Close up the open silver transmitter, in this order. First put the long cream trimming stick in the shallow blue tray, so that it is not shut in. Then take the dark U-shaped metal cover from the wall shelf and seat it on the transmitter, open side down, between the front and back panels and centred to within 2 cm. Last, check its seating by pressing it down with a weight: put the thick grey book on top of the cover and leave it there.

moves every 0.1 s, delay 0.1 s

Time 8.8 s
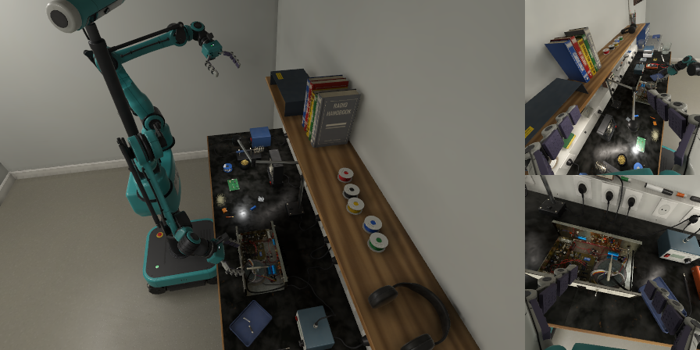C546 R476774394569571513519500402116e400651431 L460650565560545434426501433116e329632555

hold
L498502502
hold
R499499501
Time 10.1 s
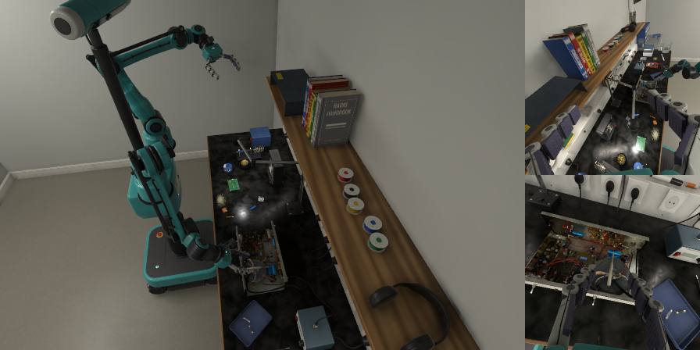C546 R482786396569571514519500402054e405662429 L460653565560545434426501433116e329637555

R518529506
R514523505
R510516503
R505509502
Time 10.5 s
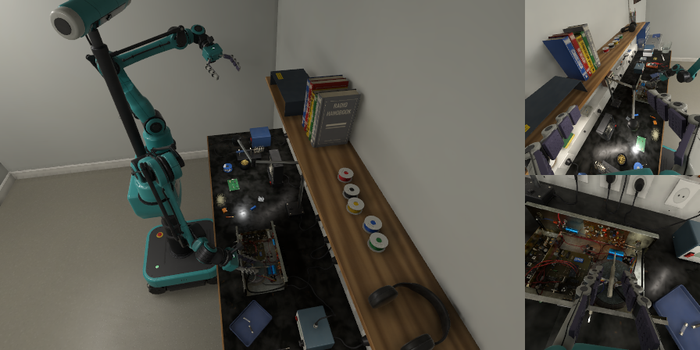C546 R489795397570570513519500402037e413670425 L460653565560545434426501433116e329637555

hold
R500504501
hold
hold
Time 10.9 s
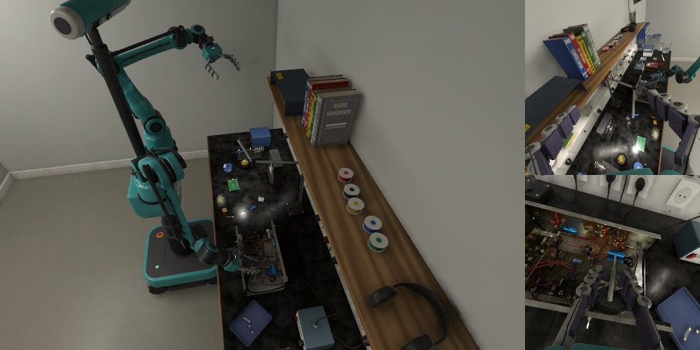C546 R490796398570570513519499402037e414673425 L460653565560545434426501433116e329637555

hold
R498501500501500501463
hold
hold
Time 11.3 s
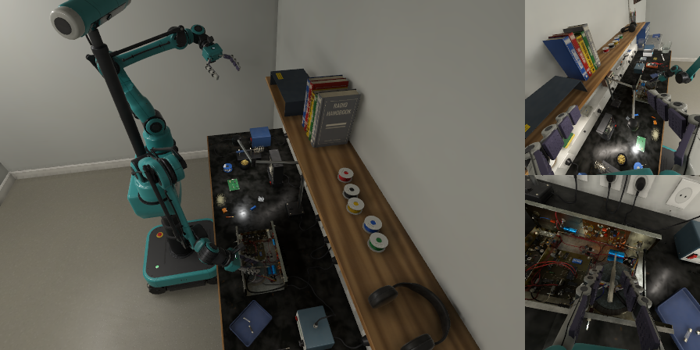C546 R490797398570570514520499402035e415673424 L460653565560545434426501433116e329637555

hold
hold
hold
R496498501
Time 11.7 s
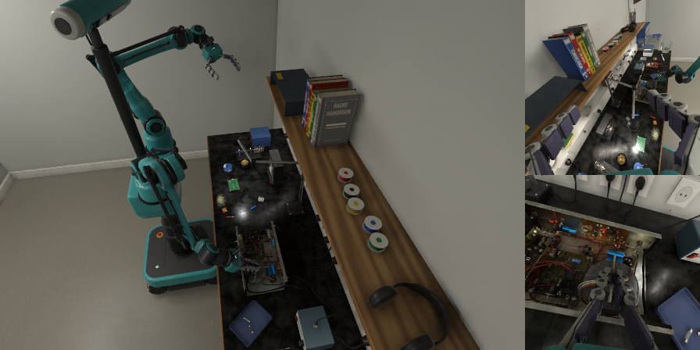C546 R490797397570570514519500402007e415673424 L460653565560545434426501433116e329637555

R496492501
R495485500
R493475500
R490469500
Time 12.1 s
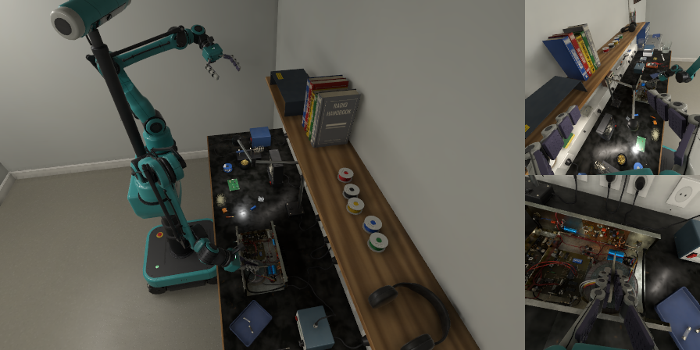C546 R489795397569571514519500402007e414672425 L460653565560545434426501433116e329637555

R490470499
R490476499
R493485499
hold
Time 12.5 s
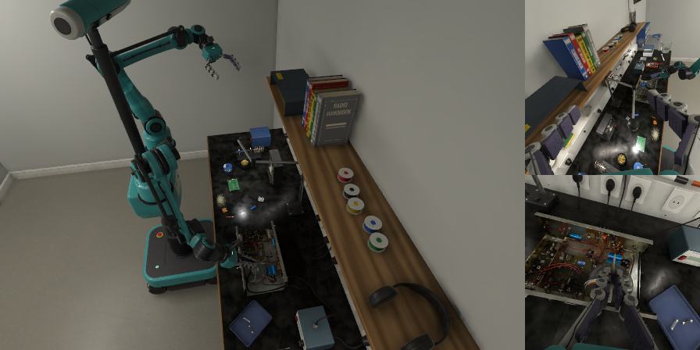C546 R487787397569571514520500402007e409665428 L460653565560545434426501433116e329637555

hold
R499497501
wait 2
R499494494
R500489486500502499500
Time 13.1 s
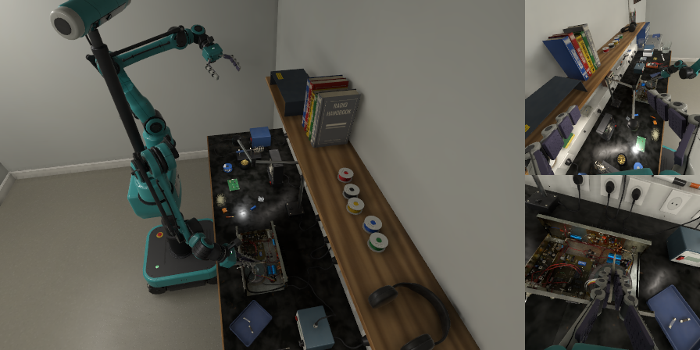C546 R486786397569571514519500402007e408663429 L460653565560545434426501433116e329637555

R500484472500504498500
R500482459500507497500
R501485444500511495500
R501492433500515494500
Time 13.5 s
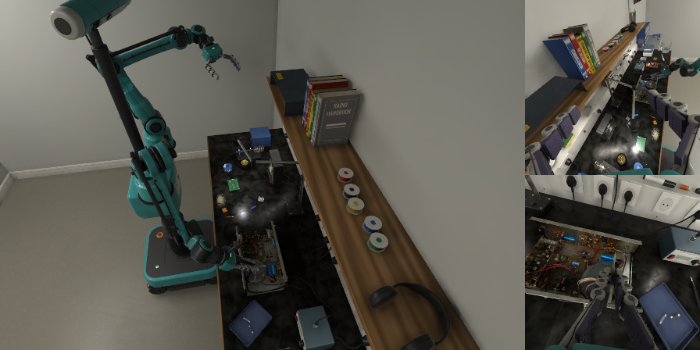C546 R486782388571570511515500401007e405663427 L460653565560545434426501433116e329637555

R501502428500518493500
R501512428499519492500
R501528436499517493500 L499499501
R500541447499514494500
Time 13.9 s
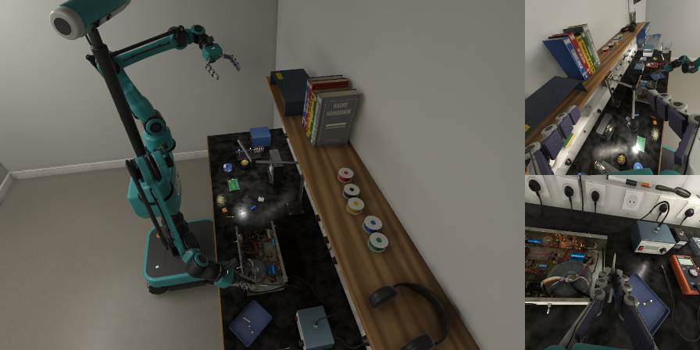C546 R487783365577564498497500400007e405671419 L460653565560545434426501433116e329637555

R500549464
R499550478500505498500
R499540488
R498529495500502500500
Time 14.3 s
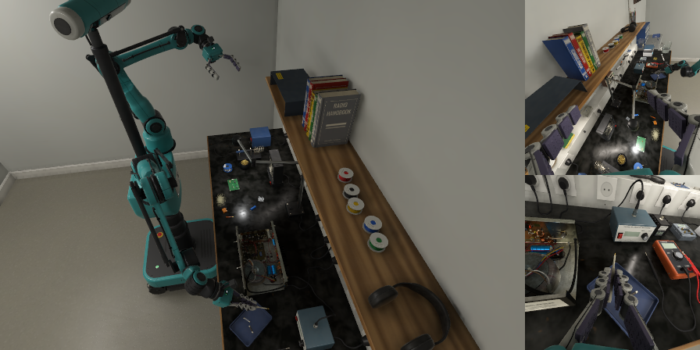C546 R487796354579561490488500401007e407683412 L460653565560545434426501433116e329637555

R499516498
hold
R499501501
hold
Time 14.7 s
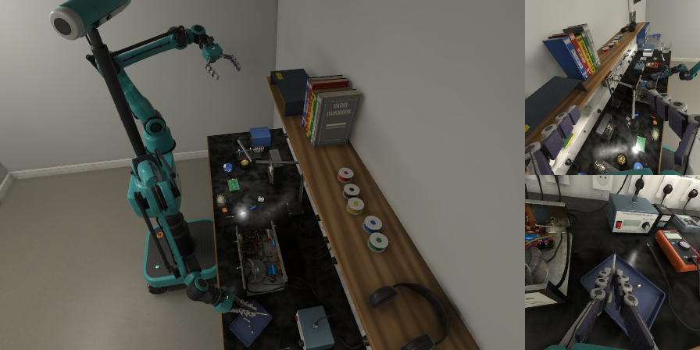C546 R487804352579560489486500401007e408690409 L460653565560545434426501433116e329637555

hold
R499505500
R499511500
R498516500
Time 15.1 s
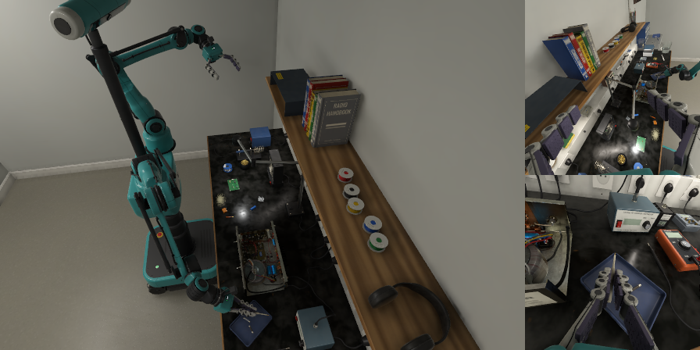C546 R487805352579561489486500401007e408690409 L460653565560545434426501433116e329637555

R498516499
R498511500
hold
hold
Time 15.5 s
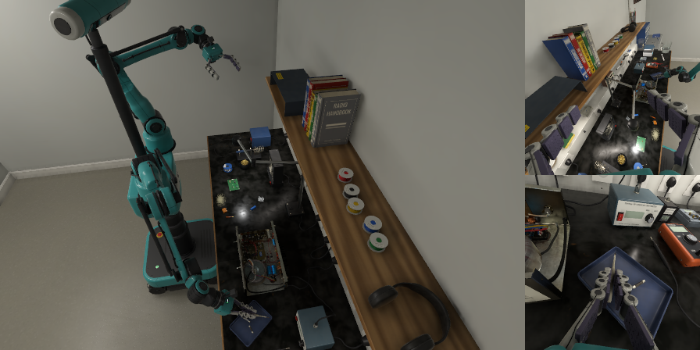C546 R487810352579560489486500401007e409695407 L460653565560545434426501433116e329637555

hold
R499498501500500500516 L498499501500500500460
L498499501500500500460
L498499501500500500460
hold
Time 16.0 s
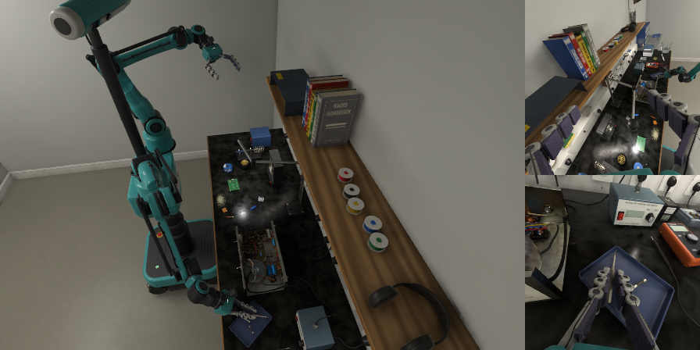C546 R487811352579561489486500401019e409695407 L460653565560545434426501433116e329637555

hold
hold
hold
L499498501500500500460
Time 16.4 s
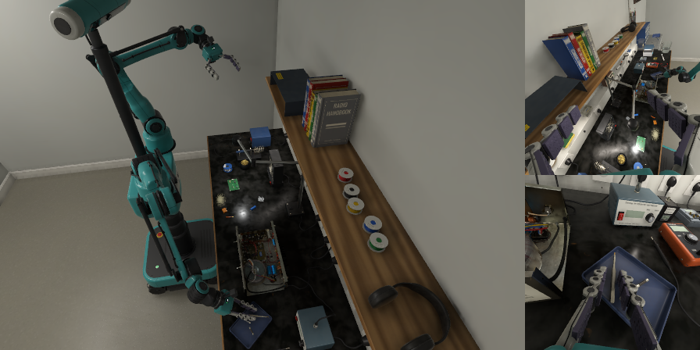C546 R487811352579561489486500401023e409695407 L460653565560545434426501433113e329637555

L499498501500500500460
L498498501500500500475
hold
L498499501
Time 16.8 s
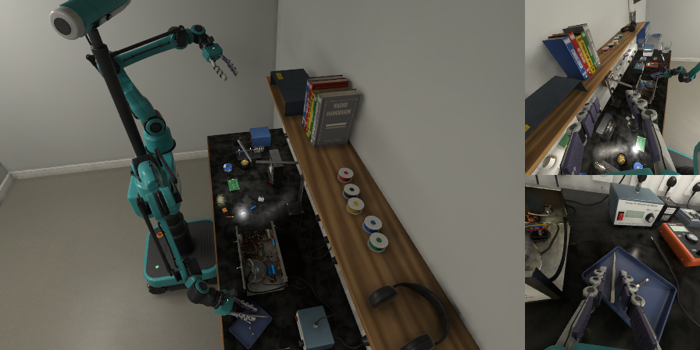C546 R487811352579560489486500401023e409695407 L460653565560546434426501433050e329637555

R499498500
R498492500
R497483500
R494470500500499500500
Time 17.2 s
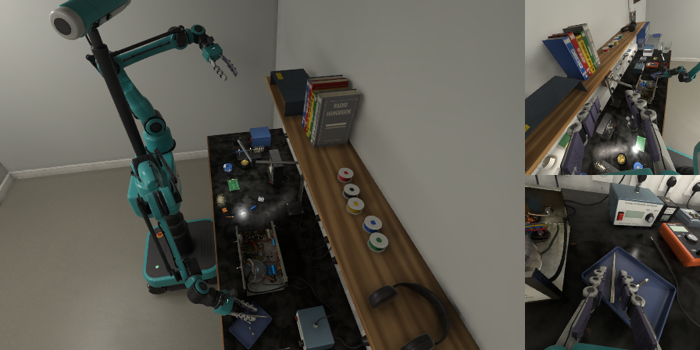C546 R487810352579561489486500401023e409695407 L460653565560546434426501433050e329637555

R492457502
R492448505498497500500
R493442511497496499500
R496437518495493499500
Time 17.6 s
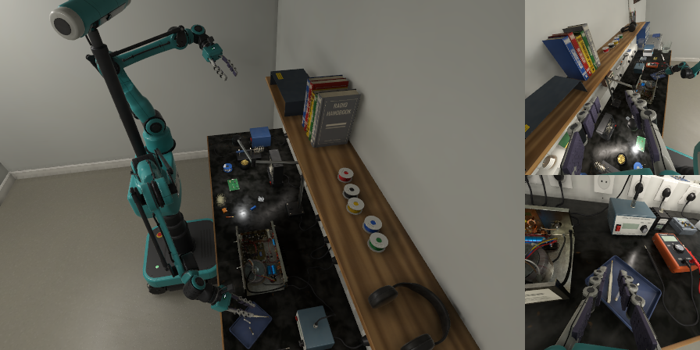C546 R485798352579561490488499401023e406686410 L460653565560546434426501433050e329637555

R498435526494491498500
R501434533493488498500
R503435538492486498500
R504435540492485498500
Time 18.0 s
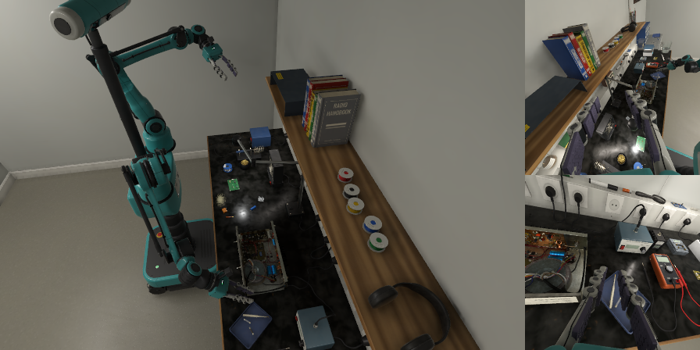C546 R485778360580560494498493400023e402669419 L460653565560546434426501433050e329637555

R505435541492485498500
R505435541492485497500
R505435541491485497500
R505436541491485497500
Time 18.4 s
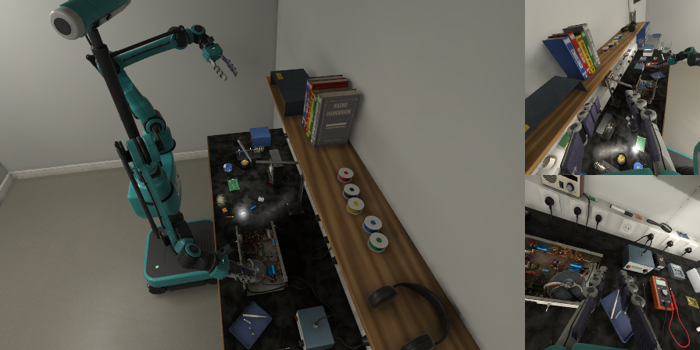C546 R487758372581559502514484402023e397655431 L460653565560546434426501433050e329637555

R504436542491485497500
R504437543491485497500
R504438545491485498500
R504440547491485498500
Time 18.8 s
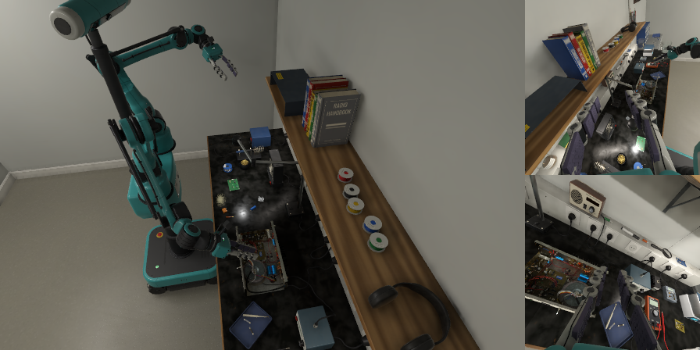C546 R488739385581558509528474408023e390644446 L460653565560546434426501433050e329637555

R503442550491485498500
R502444552492484497500
R502446555492484497500
R501449557492484497500
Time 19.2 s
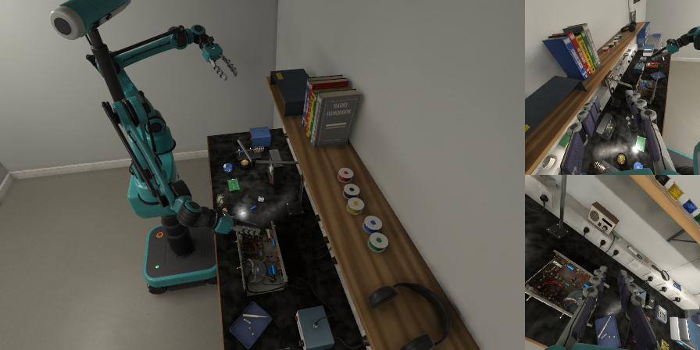C546 R490721400580558517542466416023e382637460 L460653565560546434426501433050e329637555

R501451559491484497500
R501454561491485497500
R500457563491485497500
R500460565492485497500
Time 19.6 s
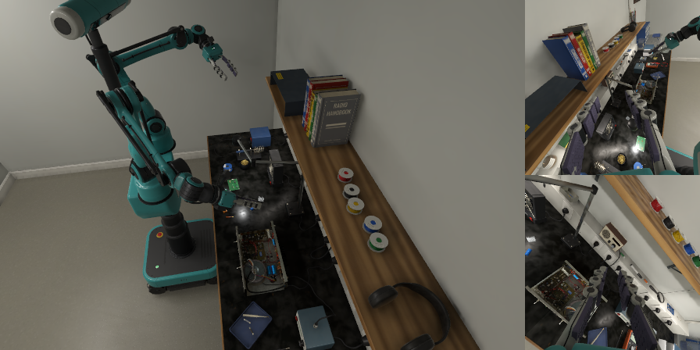C546 R491706419578558524555457428023e373634473 L460653565560546434426501433050e329637555

R499463567492485498500 L498499502
R498466568492485498500 L500500506502501499500
R497469569492485498500 L502503513505501498500
R497472570492485498500 L506506524509503497500
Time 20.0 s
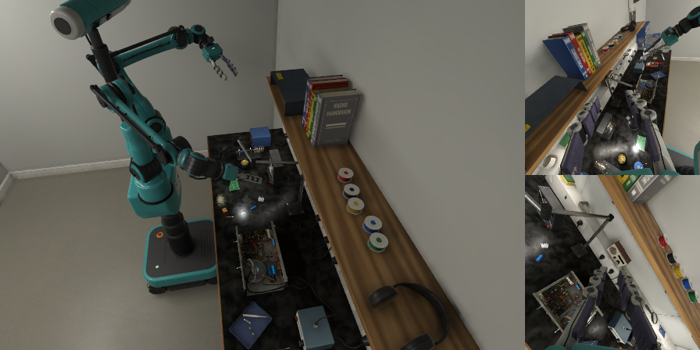C546 R491695439574560530564450442023e363634483 L460653566560546434425502433050e329637555

R497474571492485498500 L509510534513504496500
R497476571493485497500 L513513544517505495500
R497477571493486497500 L516517551521505494500
R498478571493486498500 L517518555523506493500
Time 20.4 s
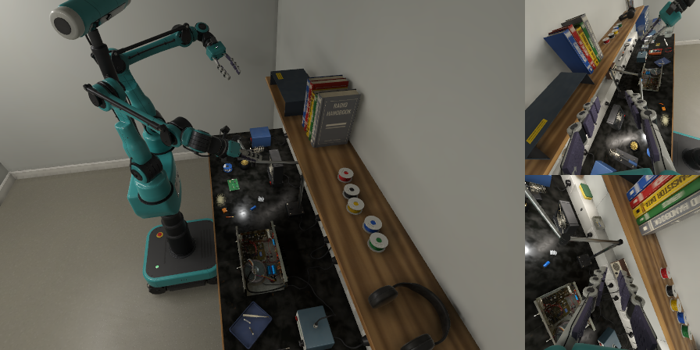C546 R491688461570562536571444458023e353635488 L463657577559552439423515438050e335636558

R500480572492486498500 L517519557524506493500
R504482572492485498500 L517519558524506493500
R507484572492485498500 L518519559524506493500
R512487571493485498500 L518518558524506493500
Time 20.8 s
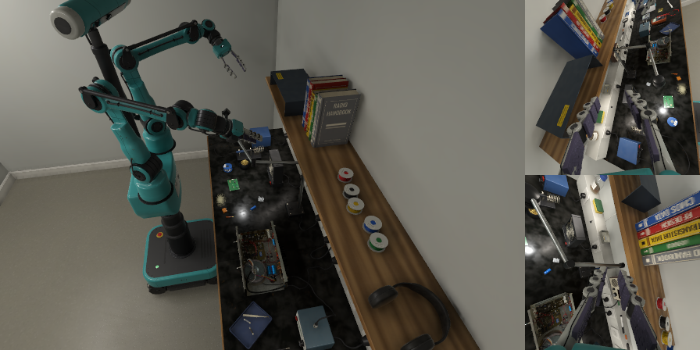C546 R492682484565564541576440474023e347636486 L469663594560562449421535450050e344634563

R516490570493486498500 L518518558524506493500
R520493569493486498500 L518518557524506493500
R524496568492486498500 L519519557524506493500
R528499567492486498500 L524521556523506493500
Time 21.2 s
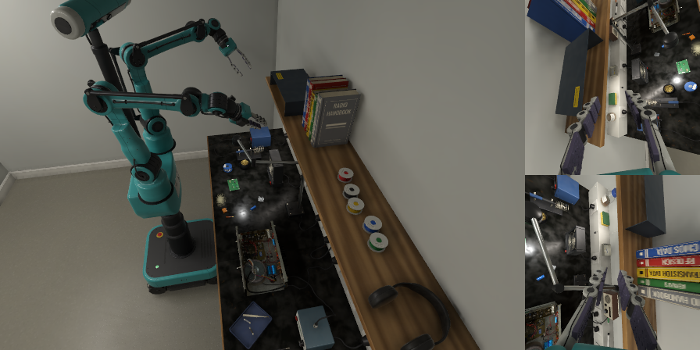C546 R497679506559567545577437491023e351635481 L476669613562568461422552467050e352634569

R531502564493486498500 L530523552521505494500
R530504556494488499500 L536524541516504495500
R528504547495490499500 L537522529510502497500
R522504534496492499500 L531517516
